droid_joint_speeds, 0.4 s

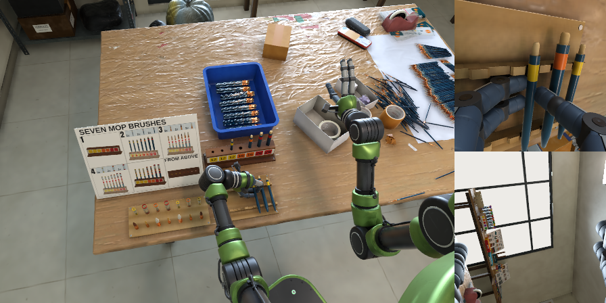R joints 25 5 131 0 -70 0, 598 -462 1159, 88 -41 26, -23 11 97, 126, tips 0 -75 146, 12 74 147, -12 74 147. L joints -19 27 61 68 -94 86, 528 -107 791, -19 -43 -88, -36 -81 47, 5, tips 0 12 145, 12 -10 147, -12 -11 147. Torso joints 583. Base. Camera 195 296 1912, 41 -32 -85, -57 -82 3

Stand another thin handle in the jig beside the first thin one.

[0.00, 0.00, 0.00, 0.00, 0.00, 0.00, 0.00, 0.000, 0.000, 0.000, 0.000, 0.000, 0.000, 0.000, 0.000, 0.000, 0.00, -0.04, 0.20, -0.01, -0.03, 0.09, 1.00, 0.000, 0.000, 0.000, 0.000, 0.000, 0.000, 0.000, 0.000, 0.000, 0.000, 0.000, 0.000, 0.000]
